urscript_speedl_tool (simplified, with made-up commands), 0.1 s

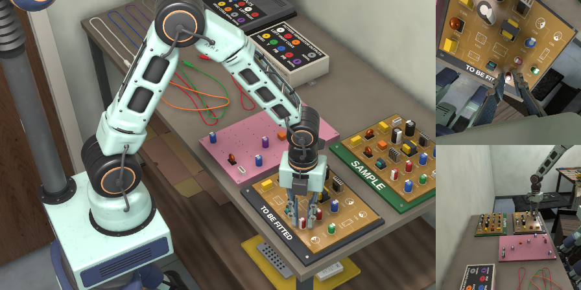R 100 1278 1107, 0 100 0, 97 0 -24, 23. Camera 1312, -5 68 73, 100 7 0

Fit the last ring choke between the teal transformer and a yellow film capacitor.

speedl(in_tool([0.000, 0.000, -0.059, 0.00, 0.00, 0.00]), a=5)
rq_move(201)
